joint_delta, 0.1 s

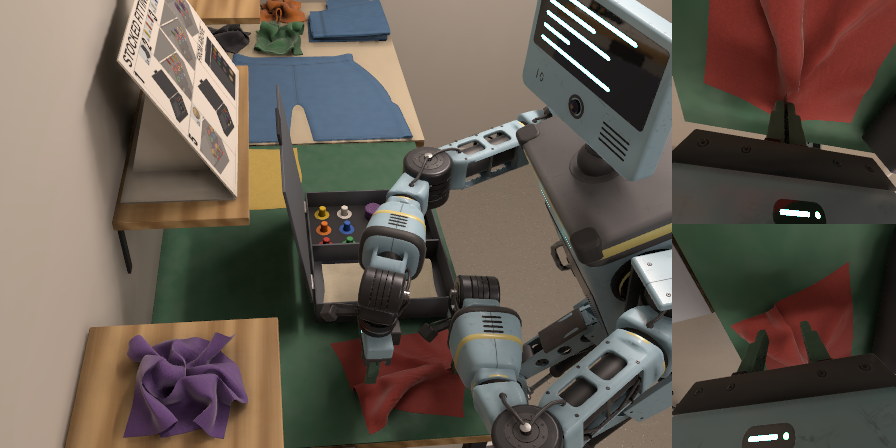R joints 116 -15 -91 55 -95 88 -109, 523 141 70, 4 0 -100, -1 -100 0, 46. L joints 107 37 -94 133 74 -88 96, 340 119 18, 1 0 -100, -1 -100 0, 2. Torso joints 376. Base. Camera 701 902 1126, -10 -73 -67, -99 10 3

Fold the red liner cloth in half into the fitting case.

R500507500507500499500500 L500500500500500500500501 B500500500
